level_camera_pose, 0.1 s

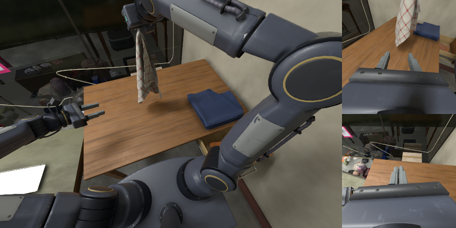R -121 209 512, -43 57 70, 85 -1 53, 3. L -349 502 350, 67 39 63, 69 0 -73, 51. Base. Head -17 57. Camera 1505, 0 84 54, 100 0 0
R470552378457557570585499553003 L413625337567539563569500427051 B500500500 E500500

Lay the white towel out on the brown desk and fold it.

R469552376455557569584500554004 L413625338568538563568500427051
